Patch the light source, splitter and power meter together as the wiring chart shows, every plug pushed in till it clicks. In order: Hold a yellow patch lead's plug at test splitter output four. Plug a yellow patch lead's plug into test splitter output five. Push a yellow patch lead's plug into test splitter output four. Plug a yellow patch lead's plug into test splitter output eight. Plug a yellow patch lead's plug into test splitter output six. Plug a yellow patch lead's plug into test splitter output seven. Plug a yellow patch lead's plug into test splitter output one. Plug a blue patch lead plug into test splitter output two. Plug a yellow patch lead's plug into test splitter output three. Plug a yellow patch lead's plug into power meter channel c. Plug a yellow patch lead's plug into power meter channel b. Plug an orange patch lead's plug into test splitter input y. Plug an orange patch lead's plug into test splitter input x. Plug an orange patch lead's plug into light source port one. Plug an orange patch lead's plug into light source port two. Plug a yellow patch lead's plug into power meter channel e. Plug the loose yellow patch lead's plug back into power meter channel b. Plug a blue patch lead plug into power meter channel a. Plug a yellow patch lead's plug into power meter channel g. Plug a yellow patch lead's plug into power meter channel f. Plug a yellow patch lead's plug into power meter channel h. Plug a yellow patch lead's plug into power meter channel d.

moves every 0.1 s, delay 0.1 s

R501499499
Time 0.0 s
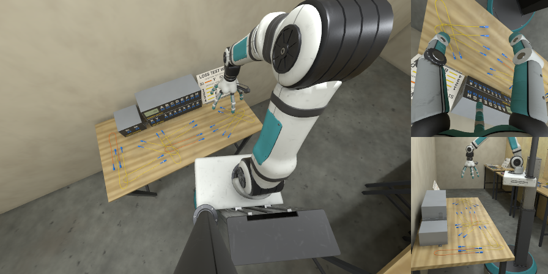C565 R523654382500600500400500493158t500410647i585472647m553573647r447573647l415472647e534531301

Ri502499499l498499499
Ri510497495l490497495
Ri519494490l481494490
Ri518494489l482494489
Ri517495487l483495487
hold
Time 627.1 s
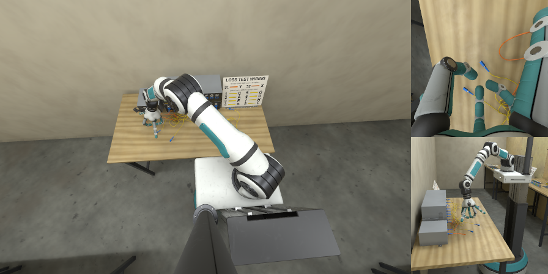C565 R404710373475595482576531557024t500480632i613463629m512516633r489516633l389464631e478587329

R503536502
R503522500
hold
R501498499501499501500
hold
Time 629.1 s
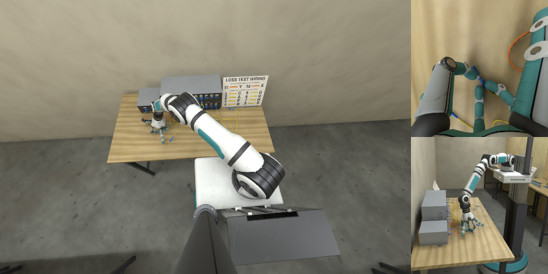C565 R406736373477595480571530563022t500481632i613463629m511515632r488515632l389464631e475609332

Rt500502500m499499500
Rt500501499i498500502m499499499r501499499l499500499
R502500498t500503498i495502504m498497498r502497498l503501502
Ri494502505l506502505
Ri494502505l507502505
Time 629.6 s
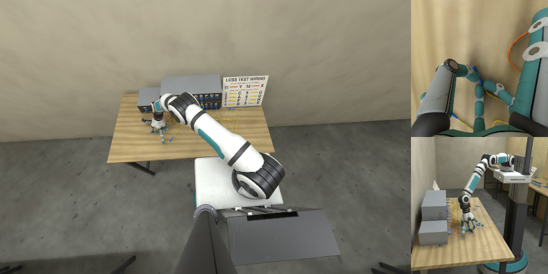C565 R406736373477595480571531563014t500486631i611464630m509512632r491512631l390464632e475609332

Ri494502505r502499499l504501503
Rt500501500i494502505m498499499l502501501
Ri494502504
Ri494502504l499500499
R501497499t500503498i493502504m497497498r503497498
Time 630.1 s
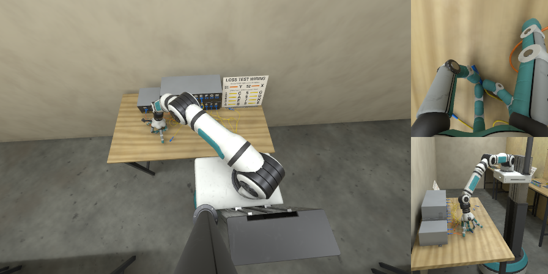C565 R406736373477595480571531563010t500487630i602467638m509511631r491510631l403468642e475609332

R501493499i493502504
R501479499i493502504
R501463499i494502503m497497498
R501465499t500503499i495502502
R501483499t500502499r503499498
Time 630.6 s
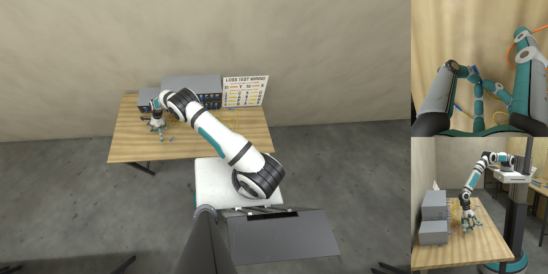C565 R406728373477595480571531563009t500488630i592470644m508510631r491509631l405469643e476601332

R501496499m498498498r503499499
Rt500501499
Ri499500501m498499499r502500499l495498496
Ri494502502
Ri485505505l498499499
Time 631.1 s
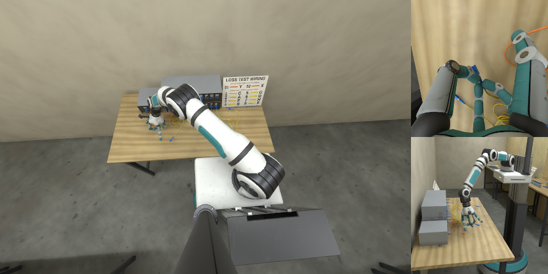C565 R406724373477595479571531563009t500488631i589471645m508510632r491509631l405469643e476598331

Ri485505505l514505507
Ri485505504
Ri485505503l514505507
Ri485505502l515505505
Ri485505501l515505505
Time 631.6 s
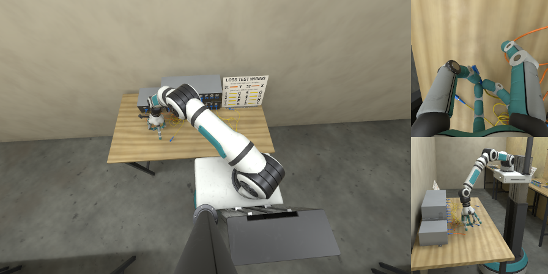C565 R406724373477595479571531563009t500488631i568478651m508510632r491509631l417473650e476598331

Ri485505500l515505504
Ri485505500l515505503
hold
hold
Ri488504499l516505501
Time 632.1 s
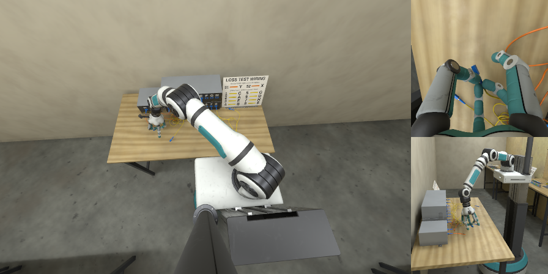C565 R406724373477595479571531563008t500490630i547485652m508510632r491509631l440481656e476598331

Ri491503499l511503500
Ri486505497l494498498
Ri489503498l515505499
Ri490503499l515505499
Ri491503499l515505499
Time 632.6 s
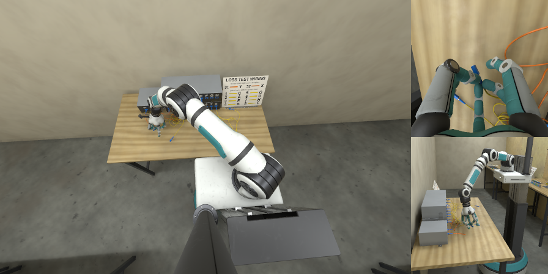C565 R406724373477595479571531563008t500489630i531490650m508510632r491509631l448483656e476598331

Ri491503498l515505497
Ri490503497l515505497
Rl514504496
Rl510503497
hold
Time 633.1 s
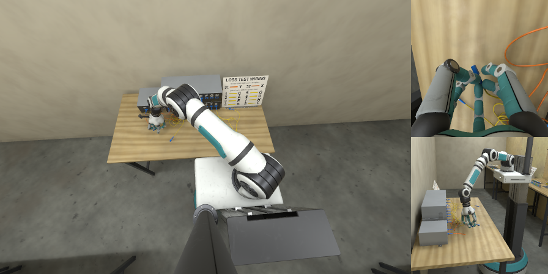C565 R406724373477595479571531563008t500489630i518494647m508510632r491509631l475492652e476598331

hold
Rt500496508i494502500l507502496
Rl509503497
Rt500497508i494502499l508503498
Rt500495507i495502499l507502499
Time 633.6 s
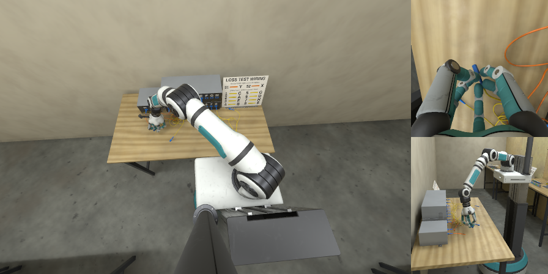C565 R406724373477595479571531563010t500487635i513496647m509510632r491509631l485495648e476598331

Rt500494507i494502499
Rt500491508i494502499
Rt500489507i494502499l504501498
hold
hold
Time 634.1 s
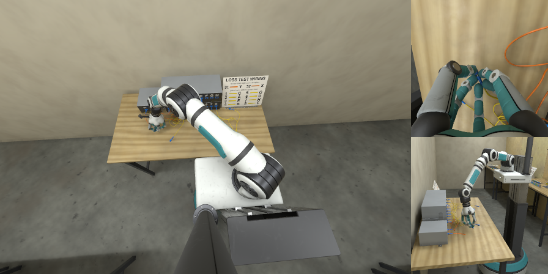C565 R406724373477595479571531563018t500476647i510497648m509510632r491510631l490497648e476598331

Rt500503498i494501496m504505499r496505499l510503494
Rm506510507r494510507l511503493
Rm506510507r495511507
Ri493499497m505508505r496508505l508501495
Rm503505504r497504504l507501497
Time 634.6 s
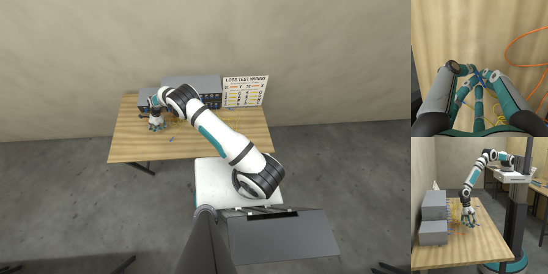C565 R406724373477595479571531563030t500475647i510499648m514518637r486518636l493498646e476598331

Ri492499496
Ri492500496m501501503r498501503
hold
hold
Rt500508500
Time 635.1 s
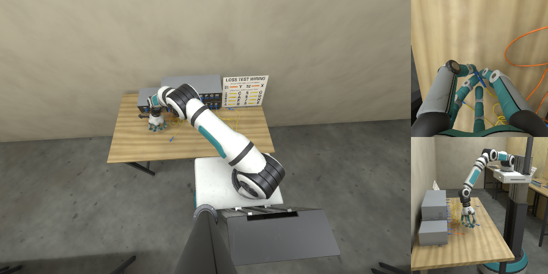C565 R406724373477595479571531563038t500476647i510498648m517522641r483522641l492498647e476598331

hold
Rt500510499
Rt500511498
Rt500513497l507499497
Rt500512495
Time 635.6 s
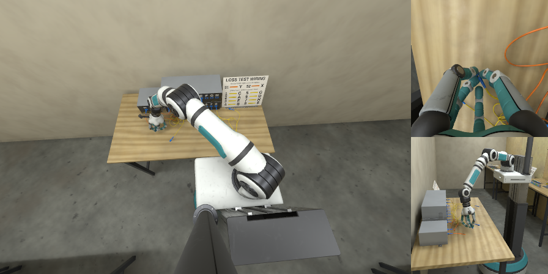C565 R406724373477595479571531563033t500484648i510500648m517522641r483522641l492500646e476598331

hold
hold
hold
R505492496500504500500
R509485492501511501500
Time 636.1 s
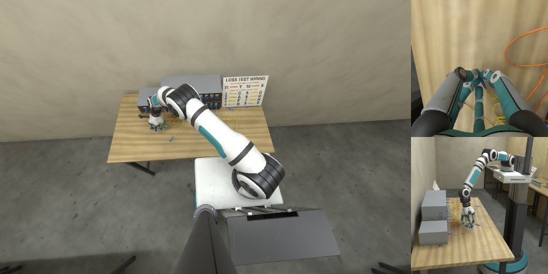C565 R406724373477595479571531563029t500489647i511501648m517522641r483522641l493502646e476598331

R511481490502519502500
R512481489503524502500
R512481488504527502500
R512482488505527503500
R513482489505527504500
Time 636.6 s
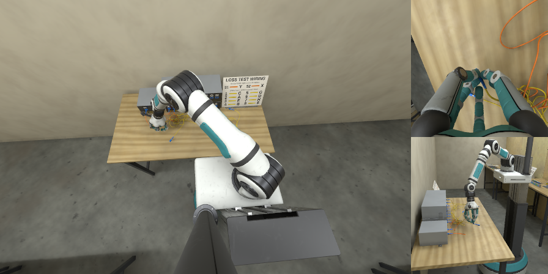C565 R411715368469595494588531535029t500489647i511501648m517522641r483522641l493502646e479579326

R515482490506527504500
R517483491507527504500
R518484492508526504500
R520486494508526505500
R522488495509526505500
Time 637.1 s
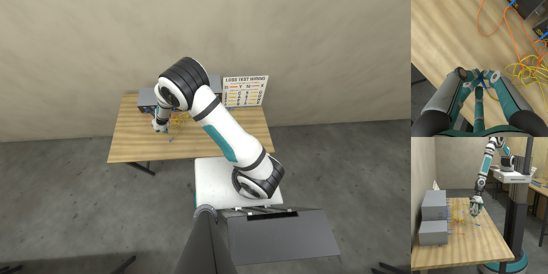C565 R418706365466591522593537492029t500489646i511501648m517522641r483522641l493502646e482563316

R524490497510526505500
R525491498511526506500
R524493500512525506500
R524494501513524506500
R523497504514523506500
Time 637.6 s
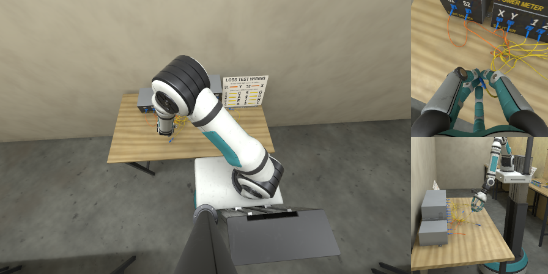C565 R430700365474581553575552459029t500489646i511501648m517522641r483522641l493502646e482557308

R522501506515523507500
R521506509516523507500
R519510511516521507500
R516511511512516504500
R514509510507510502500
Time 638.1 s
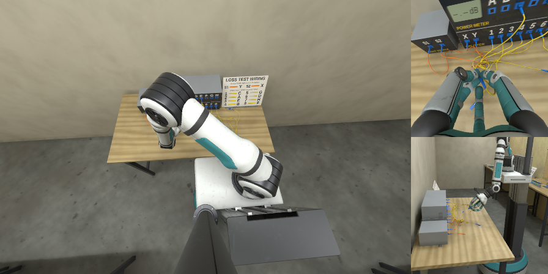C565 R441701370493560580547573450029t500489646i511501648m517522641r483522641l493502646e473566306

R509505507504505501500
hold
hold
hold
hold
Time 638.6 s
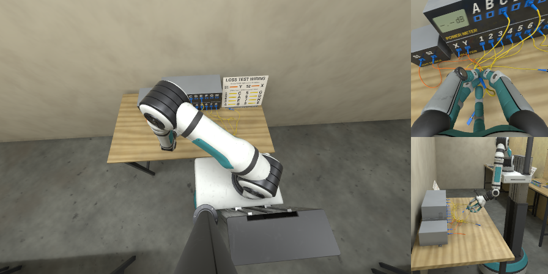C565 R445704373500554584541577451029t500489646i511501648m517522641r483522641l493502646e470572308

R502499500 B499501500
R502499501 B498501500
R503499502 B497502500
R503499503 B497502500
R504499504 B496503500
R504499505 B495504500
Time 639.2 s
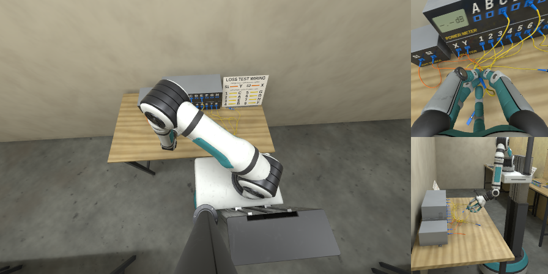C565 R446704375500554584541577451029t500489646i511501648m517522641r483522641l493502646e470572309

R505498505 B494505500
R505498506 B493505500
R506499507 B492505500
R507499508 B492505500
R507499509 B491506500
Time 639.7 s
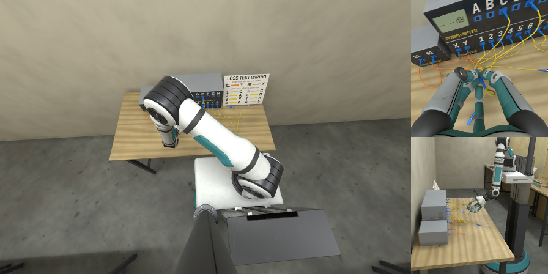C565 R448704378500554584541577451029t500489646i511501648m517522641r483522641l493502646e472572311

R507499510 B490507500
R507499509 B490508500
R508499510 B490508500
R509499512 B489508500
R509499512 B488508500
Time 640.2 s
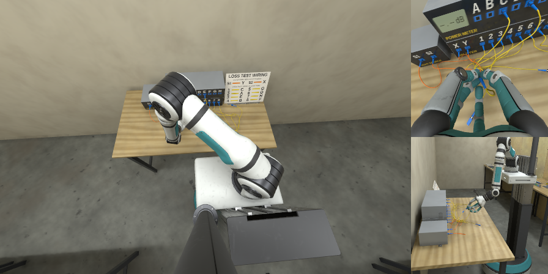C565 R452704384500554584541577451029t500489646i511501648m517522641r483522641l493502646e475572315

R509498512 B487509500
R509498512 B487509500
R509498513 B487509500
R510499514 B487509500
R510499514 B486510500
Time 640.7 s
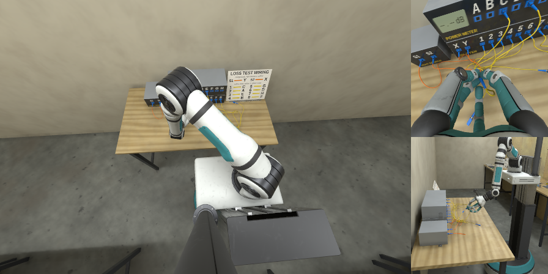C565 R456704391500554584541577451029t500489646i511501648m517522641r483522641l493502646e478572320

R510499513 B486510500
R510499513 B486510500
R510499514 B486510500
R510499514 B486510500
R510498514 B486510500
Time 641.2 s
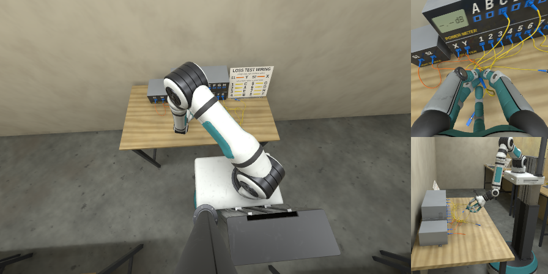C565 R461704399500554584541577451029t500489646i511501648m517522641r483522641l493502646e482572325

R510498514 B486510500
R510499513 B487510500
R510499513 B487509500
R510499513 B487509500
R509499512 B487509500
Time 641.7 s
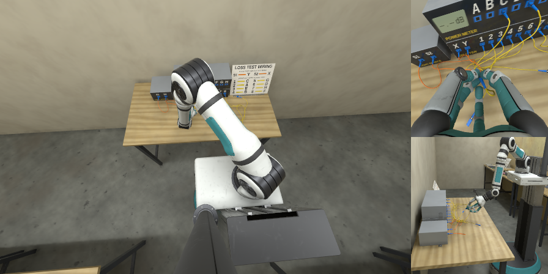C565 R466704407500554584541577451029t500489646i511501648m517522641r483522641l493502646e487573330

R509499512 B487509500
R508499512 B488509500
R509499511 B489508500
R508499511 B489508500
R508498511 B489508500
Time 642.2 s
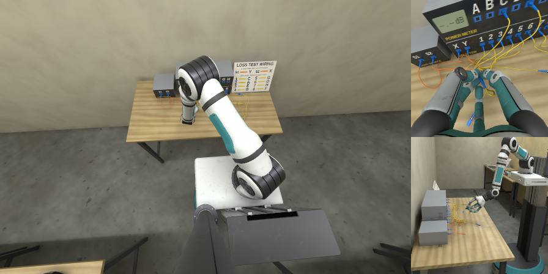C565 R470704415500554584541577451029t500489646i511501648m517522641r483522641l493502646e491574334

R507498509 B490507500
R507499508 B491506500
R507499509 B491506500
R506498508 B492506500
R505498506 B493505500
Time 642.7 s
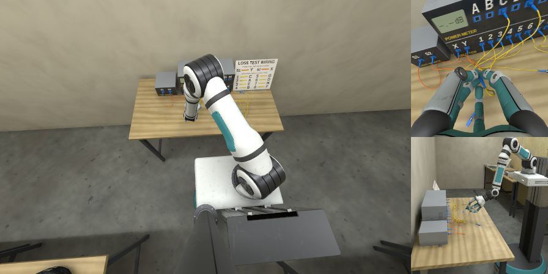C565 R473704420500554584541577451029t500489646i511501648m517522641r483522641l493502646e494575337

R505499506 B494504500
R505499505 B494504500
R505499504 B495504500
R503498503 B496503500
R502499502 B497502500
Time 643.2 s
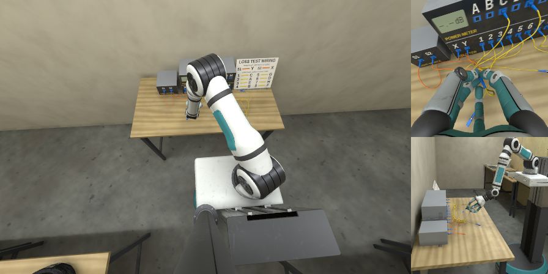C565 R475704423500554584541577451029t500489646i511501648m517522641r483522641l493502646e496575338

R503499501
hold
hold
hold
hold
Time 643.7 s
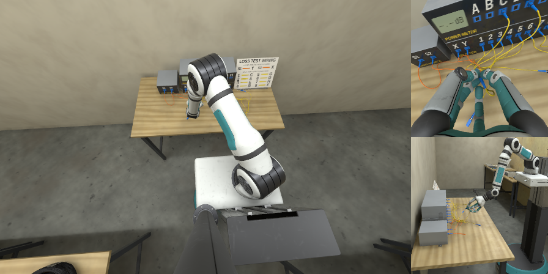C565 R476704424500554584541577451029t500489646i511501648m517522641r483522641l493502646e496575339

R504498507503499495500
R507497516507498489500
R510498522510497481500
R510497525512497475500
R510497526512499473500
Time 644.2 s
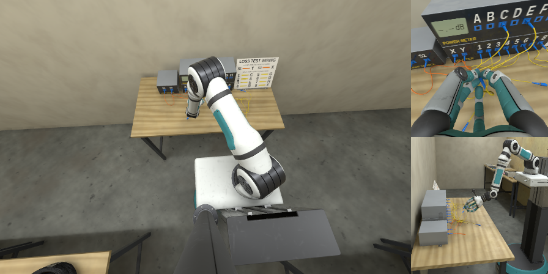C565 R478703430506546589554573459029t500489646i511501648m517522641r483522641l493502646e496580341

R510497526512500472500
R511498526511502471500
R511498527511504472500
R510497527511507473500
R510497526511509474500
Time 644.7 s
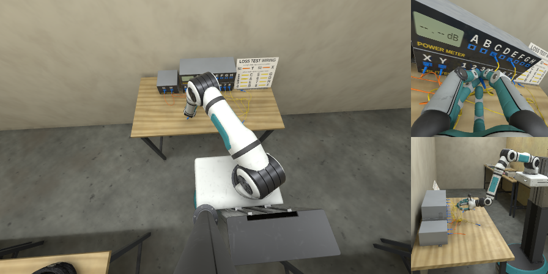C565 R484702446525519595585542470029t500489646i511501648m517522641r483522641l493502646e494599346

R509498523510508482500
R508498518508506490500
R505497509504504496500
hold
hold
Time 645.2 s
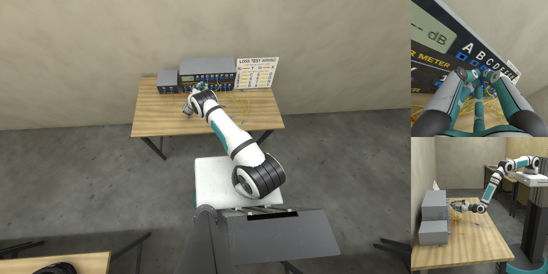C565 R489700457540496592590521462029t500489646i511501648m517522641r483522641l493502646e494620347

hold
R501499500
hold
hold
hold
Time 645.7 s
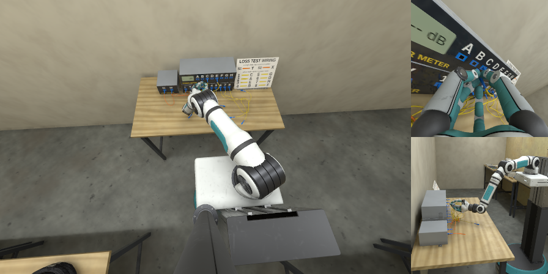C565 R489700457540496592590521462029t500489646i511501648m517522641r483522641l493502646e494620347

hold
hold
hold
hold
hold
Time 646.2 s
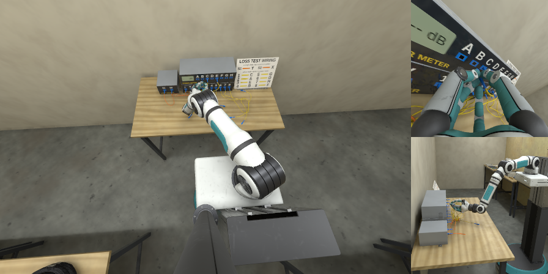C565 R489700457540496592590521462029t500489646i511501648m517522641r483522641l493502646e494620347

hold
hold
hold
hold
hold
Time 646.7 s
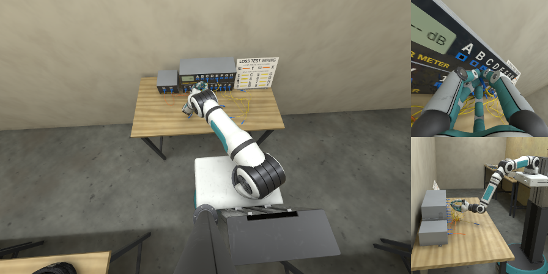C565 R489700457540496592590521462029t500489646i511501648m517522641r483522641l493502646e494620347

hold
hold
hold
hold
hold
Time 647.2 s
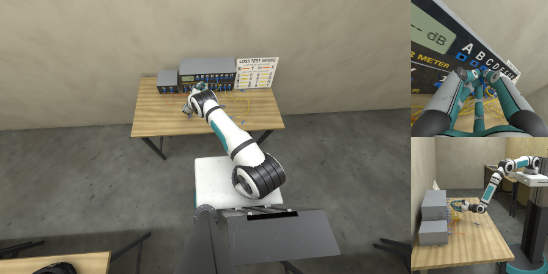C565 R489700457540496592590521462029t500489646i511501648m517522641r483522641l493502646e494620347

hold
hold
hold
hold
hold
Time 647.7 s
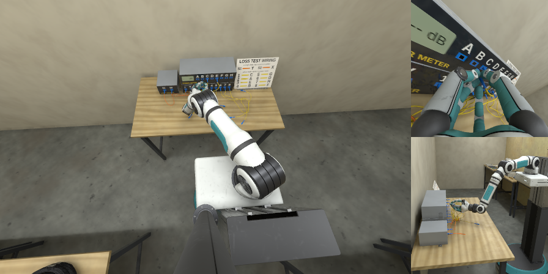C565 R489700457540496592590521462029t500489646i511501648m517522641r483522641l493502646e494620347

hold
hold
hold
hold
hold
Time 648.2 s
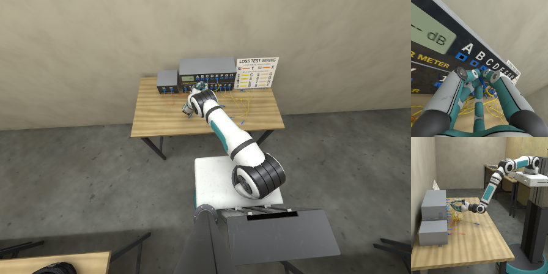C565 R489700457540496592590521462029t500489646i511501648m517522641r483522641l493502646e494620347

hold
hold
hold
hold
hold
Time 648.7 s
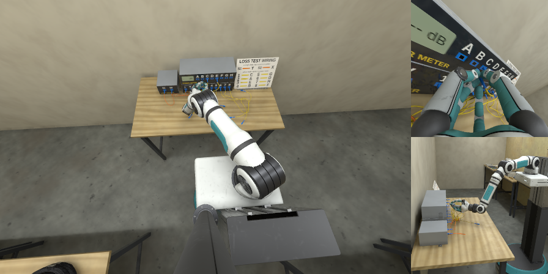C565 R489700457540496592590521462029t500489646i511501648m517522641r483522641l493502646e494620347

hold
hold
hold
hold
hold
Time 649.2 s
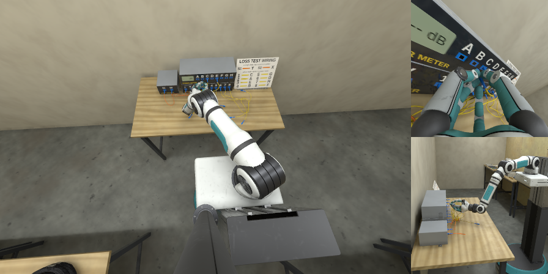C565 R489700457540496592590521462029t500489646i511501648m517522641r483522641l493502646e494620347

hold
hold
hold
hold
hold
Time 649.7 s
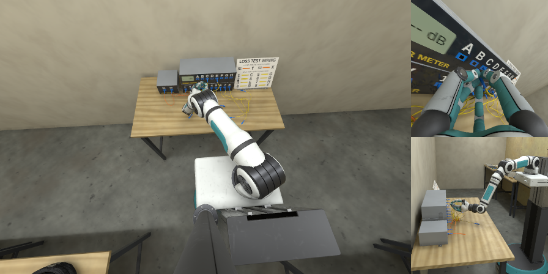C565 R489700457540496592590521462029t500489646i511501648m517522641r483522641l493502646e494620347

hold
hold
hold
hold
hold
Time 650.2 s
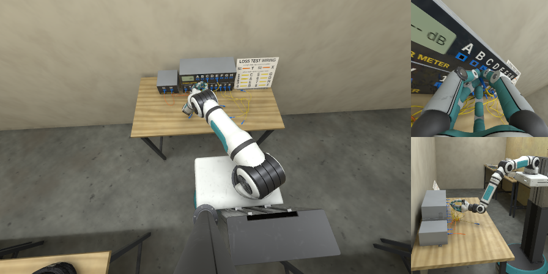C565 R489700457540496592590521462029t500489646i511501648m517522641r483522641l493502646e494620347

hold
hold
R502499504500500499500
R502499509500501498500
R502499511500501497500
